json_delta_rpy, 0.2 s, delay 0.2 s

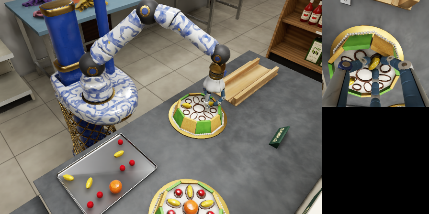R 488 324 920, -1 0 -100, 95 -31 -1, 28, tips 0 -22 147, 19 11 146, -19 11 146. Base. Camera 940 -403 1675, -53 49 -69, 68 74 1

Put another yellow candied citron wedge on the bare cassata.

{"arm": {"position": {"x": -0.3, "y": -0.3, "z": 3.4}, "grip": 0.21}}
